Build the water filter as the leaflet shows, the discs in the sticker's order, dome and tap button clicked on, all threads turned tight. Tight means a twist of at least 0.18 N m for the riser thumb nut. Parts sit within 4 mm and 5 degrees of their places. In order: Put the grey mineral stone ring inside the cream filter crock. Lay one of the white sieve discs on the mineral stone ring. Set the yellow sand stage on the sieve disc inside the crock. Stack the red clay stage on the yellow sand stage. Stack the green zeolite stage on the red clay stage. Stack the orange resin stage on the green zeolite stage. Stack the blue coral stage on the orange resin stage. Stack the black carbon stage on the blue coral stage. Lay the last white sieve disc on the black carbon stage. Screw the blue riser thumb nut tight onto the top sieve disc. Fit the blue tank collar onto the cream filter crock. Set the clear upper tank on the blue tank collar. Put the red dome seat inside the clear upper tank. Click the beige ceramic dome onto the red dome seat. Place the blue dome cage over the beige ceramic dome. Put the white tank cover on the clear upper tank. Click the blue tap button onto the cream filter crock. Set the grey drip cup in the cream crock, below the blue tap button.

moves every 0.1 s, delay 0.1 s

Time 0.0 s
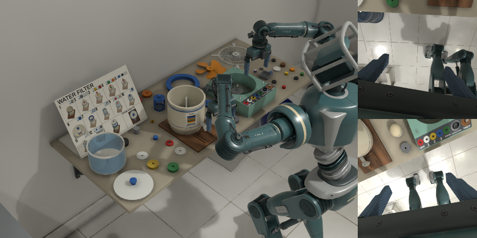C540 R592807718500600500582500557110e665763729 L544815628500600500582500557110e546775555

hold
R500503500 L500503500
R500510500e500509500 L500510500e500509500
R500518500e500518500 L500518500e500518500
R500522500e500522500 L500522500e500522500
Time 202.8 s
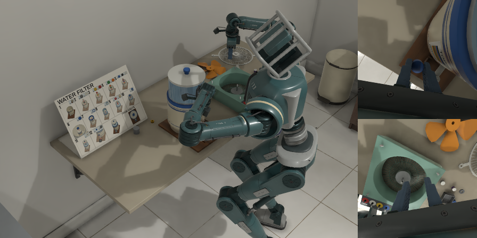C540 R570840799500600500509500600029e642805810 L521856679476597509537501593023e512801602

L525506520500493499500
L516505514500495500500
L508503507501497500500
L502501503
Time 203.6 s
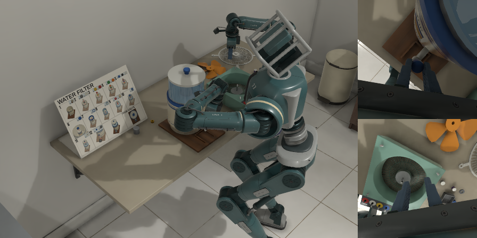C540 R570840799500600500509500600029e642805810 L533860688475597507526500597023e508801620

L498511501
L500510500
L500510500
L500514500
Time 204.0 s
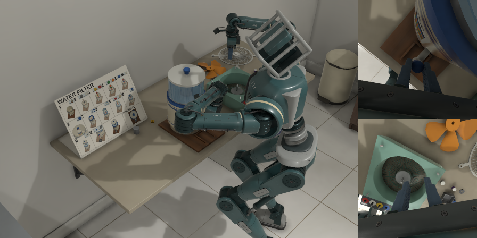C540 R570840799500600500509500600029e642805810 L533864688475597507526500597023e508802620

L500514500
L500518500
L500517500
L500514500
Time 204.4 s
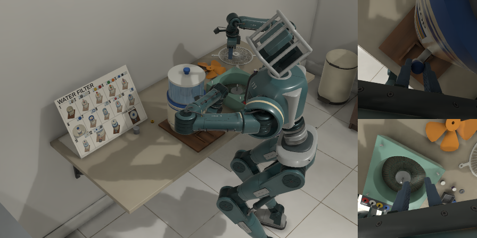C540 R571840799500600500509500600029e642805810 L533866688473596507525500597023e508804621

hold
hold
L500505500
L500500500
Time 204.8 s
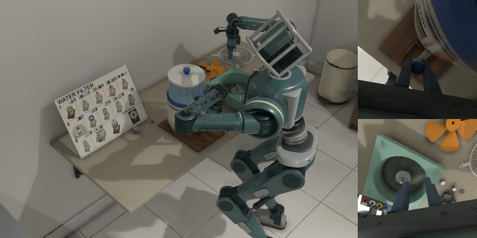C540 R570841799500600500509500600029e642805810 L533866688474596507525500597022e508805621

L500499500
hold
hold
hold
L500499500500500500512
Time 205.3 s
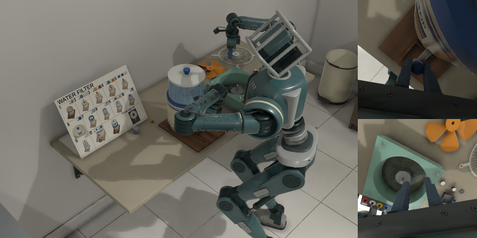C540 R570840799500600500509500600029e642805810 L533866688475596507526500597022e508805620

hold
hold
hold
L500498500
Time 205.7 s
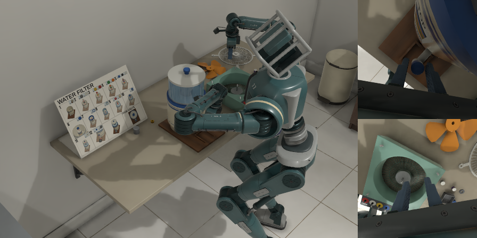C540 R570840799500600500509500600029e642805810 L533866688475596507526500597034e508805620

L500488500
L501478499500498500500
L504472497499492500500e501481503
L507471496499485500500e502478509
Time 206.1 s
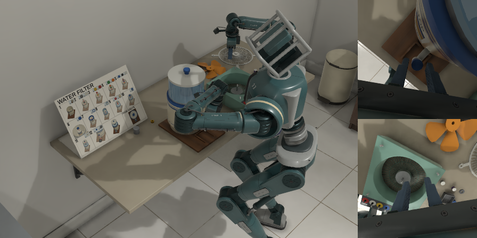C540 R570840799500600500509500600029e642805810 L533858688474597505520500598034e508800621

L510470495499482501500
L513469495499481501500
L514469497499481501500e506473516
L514470500499481501500e510463515
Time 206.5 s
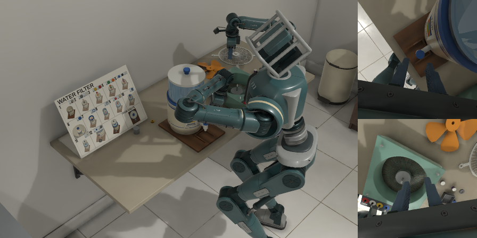C540 R570840799500600500509500600029e642805810 L538846686473596498496501600034e509792625

L515471502499481501500e513460515
L515474503499483500500e516460513
L512480503499487500500e513471509
L508487502499491500500e508484507
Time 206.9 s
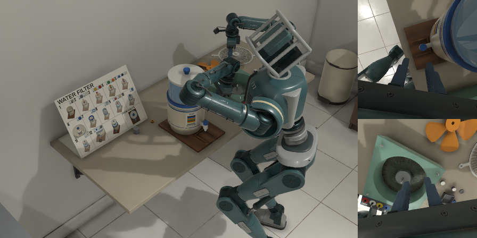C540 R570840799500600500509500600029e642805810 L545832687473596489468502595034e516773632

L504494501500495500500
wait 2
L500500500
hold
B499498499
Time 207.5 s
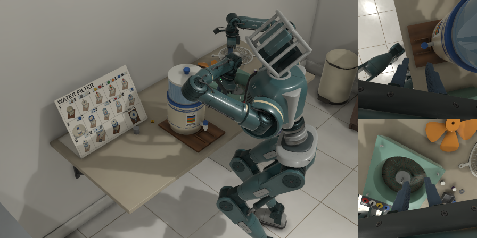C540 R570840799500600500509500600029e642805810 L546831687474596488464502593034e517771633

B498495496
B496492493
B494489490
B492485488
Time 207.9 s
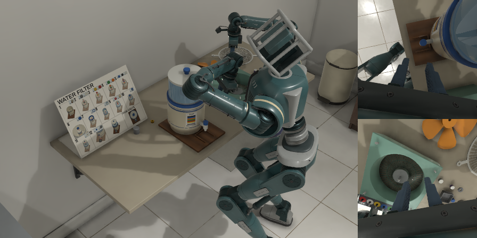C540 R575840802500600500511500599029e647805812 L549831691474596489466502594034e519771637

B490482485
B489479482
B488477480
B486474478
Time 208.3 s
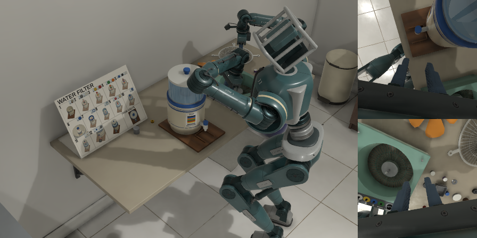C540 R587840810500600500515500599029e657805815 L556831700473596490470502595034e523771645

B485472476
B484469474
B483467473
B481466471
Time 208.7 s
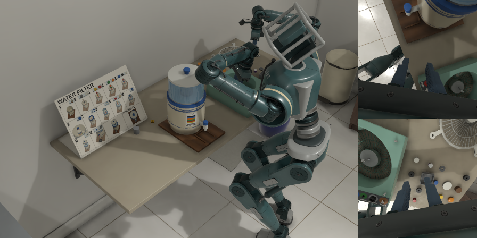C540 R611840823500600500523500597029e684805822 L571831716473596492478502598034e534771666

B480465470
B480464469
B480463468
B480462468
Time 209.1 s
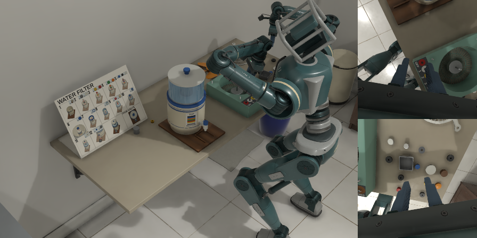C540 R635840833500600500531500595029e704805826 L586831730472596494486502599034e543771681

B479461468
B479461467
B479462467
B480463468
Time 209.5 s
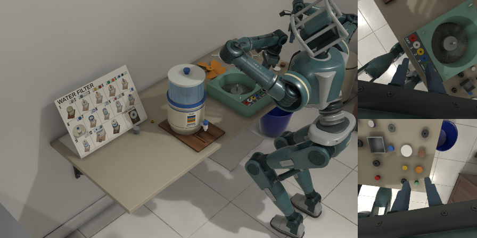C540 R666840843500600500541500591029e733805829 L606831745471596497496502600034e559771701

B480464469
B481465470
B482466472
B483468473
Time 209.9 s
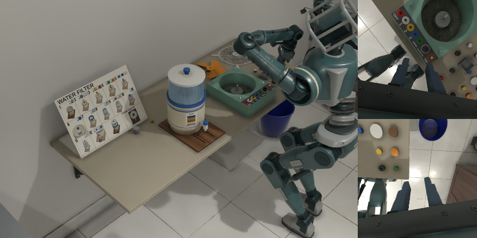C540 R698840850500600500550500587029e767805829 L629831759471596500507502600034e579771722

B484470474
B485472476
B486474479
B488477481
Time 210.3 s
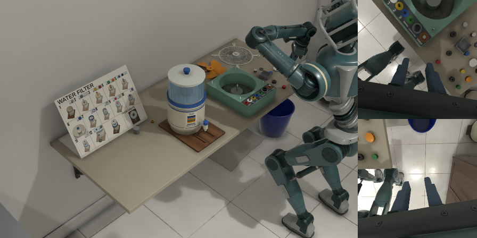C540 R719840852500600500556500583029e784805827 L644831766471596502513502599034e590771731

B490480483
B491483485
B492486488
B494489491
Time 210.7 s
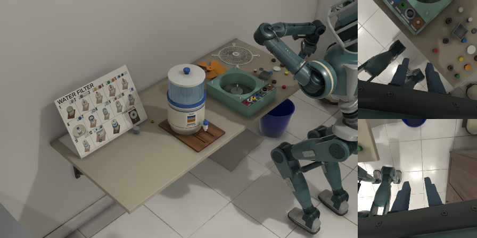C540 R734841853500600500560500580029e800805825 L655831771471596503518502598034e601771739

B496492493
B498496496
hold
hold
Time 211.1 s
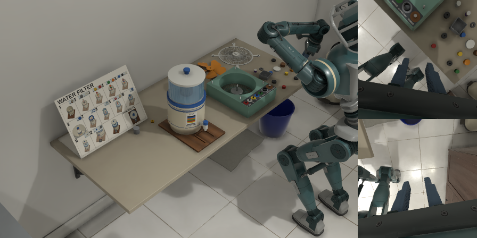C540 R740841853500600500561500579029e806805824 L660831773471596504520502598034e605771742

hold
hold
L497505506500496500532
L493510514500492500500
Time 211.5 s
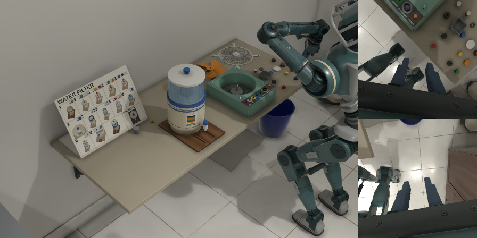C540 R740840853500600500561500579029e806805824 L659832773471596503518502598039e605772743

L490515521500488501500
L488519525500485501500
L486521528500484501500
L485522530500483501500
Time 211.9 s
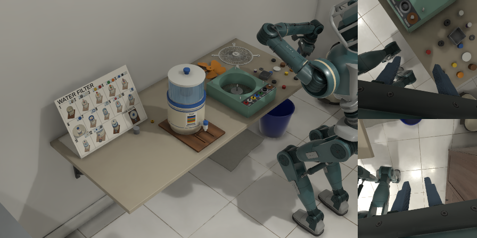C540 R740840853500600500561500579029e806805824 L654838782470595498500502600066e606775746

L485522530500483501500
L485522529501483501500
L485521529501483501500
L485522530500483501500
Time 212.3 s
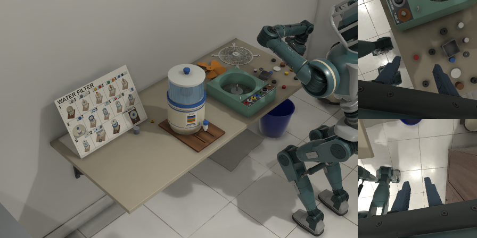C540 R740840853500600500561500579029e806805824 L648848795470595490474502596066e607782751

L485522530500483501500
L485523528501483501500
L485523528501483501500
L484524528500483501500e513517515
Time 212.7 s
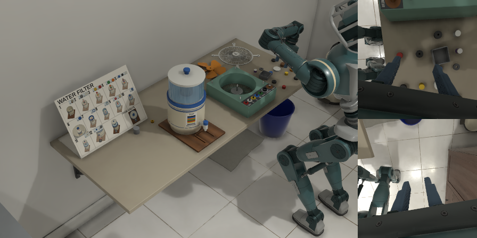C540 R740840853500600500561500579029e806805824 L641858808473595482449502586066e611789758

L484524527500483501500
L484525526501483501500
L484525524501484501500
L485523521501485501500
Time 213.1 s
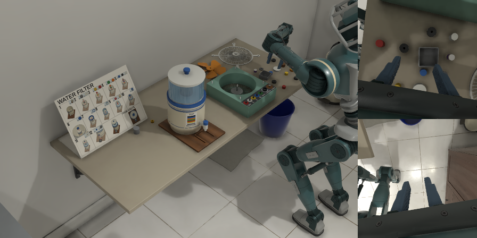C540 R740840853500600500561500579029e806805824 L634869819477594475429501570066e617798764

L489518516501489501500
L493512510500493501500
L497506505
L499502502501499500500
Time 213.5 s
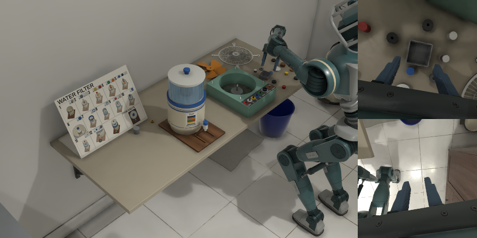C540 R740840853500600500561500579029e806805824 L630876825480594472419500558066e623806769

hold
L500499500500500500500
hold
hold
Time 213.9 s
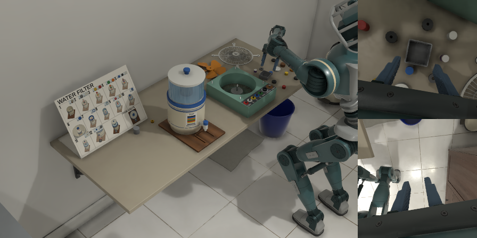C540 R740840853500600500561500579029e806805824 L629876825480594472419500558066e624807769

L498507497
L496513495500499500500
L496515496
L498514498
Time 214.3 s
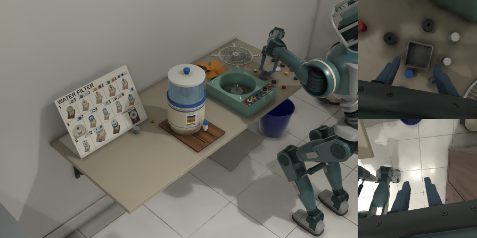C540 R740840853500600500561500579029e806805824 L628879824480594472418500557066e623808768

L499513499
L500510499
L500506500
hold
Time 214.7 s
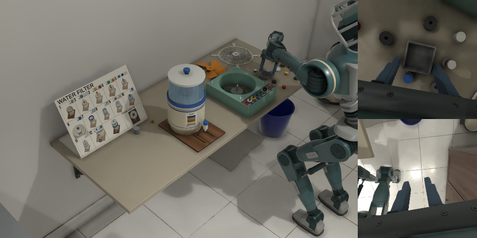C540 R740840853500600500561500579029e806805824 L628885823480594472418500557066e623812768

hold
L500500500500500500496
hold
L500500500500500500496
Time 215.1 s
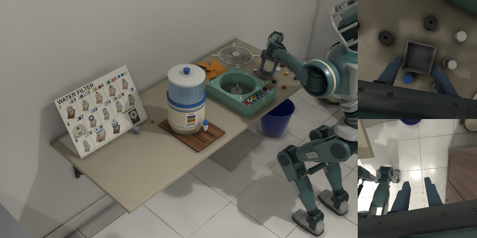C540 R740840853500600500561500579029e806805824 L628885823480594472418500557062e623812768

hold
L500500500500500500496
hold
L500500500500500500496
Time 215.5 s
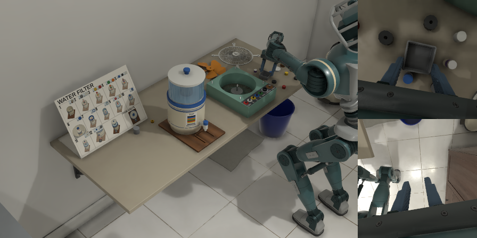C540 R740840853500600500561500579029e806805824 L628885823480594472418500557055e623812768

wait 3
L500488499500501500500e497490499
L498475498500503500500e492481496
L492465492500507500500e484472490
L485460485500511500500
